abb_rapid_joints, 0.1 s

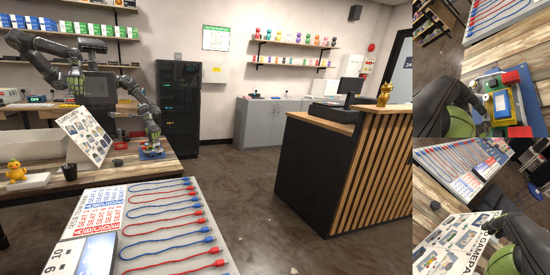R joints 142 24 -114 115 95 -69 87, 424 -45 1106, 0 0 -100, 100 0 0, 96, tips 15 -12 123, 21 106 124, 4 106 125, -13 107 122, -28 104 102. L joints 32 35 -26 94 20 -81 42, 562 311 805, 0 0 -100, -95 -33 0, 0, tips 14 -36 124, 16 -60 124, 6 -43 69, -10 -40 62, -21 -39 56. Torso joints 380. Base. Camera 1747 137 1244, -86 40 -32, 41 91 4
T_ROB_R: MoveAbsJ [142.1,24.1,-113.8,115.5,95.5,-68.6,87.4], vmax, fine, tool0;
T_ROB_R: g_MoveTo 96.0;
T_ROB_R: Set_thumb [15.0,-12.0,123.1];
T_ROB_R: Set_index [21.1,105.6,124.2];
T_ROB_R: Set_middle [4.0,106.3,125.3];
T_ROB_R: Set_ring [-12.5,106.7,121.6];
T_ROB_R: Set_little [-28.1,104.4,102.2];
T_ROB_L: MoveAbsJ [31.7,35.3,-25.6,94.3,20.0,-80.5,41.6], vmax, fine, tool0;
T_ROB_L: g_MoveTo 0.4;
T_ROB_L: Set_thumb [13.8,-36.2,123.5];
T_ROB_L: Set_index [16.2,-59.8,123.6];
T_ROB_L: Set_middle [6.5,-43.3,69.5];
T_ROB_L: Set_ring [-9.6,-40.5,61.8];
T_ROB_L: Set_little [-21.2,-39.5,56.1];
Set_torso [379.8];
Set_base [0.0,0.0,0.0];

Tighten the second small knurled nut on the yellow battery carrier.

T_ROB_L: MoveAbsJ [32.2,39.5,-25.9,92.2,33.2,-72.3,24.1], vmax, fine, tool0;
T_ROB_L: g_MoveTo 0.0;
T_ROB_L: Set_thumb [16.9,-49.8,118.6];
T_ROB_L: Set_index [17.4,-51.6,120.8];
T_ROB_L: Set_middle [6.5,-43.3,66.7];
T_ROB_L: Set_ring [-9.6,-40.5,59.0];
T_ROB_L: Set_little [-20.1,-39.9,54.3];
Set_base [0.1,0.0,0.0];
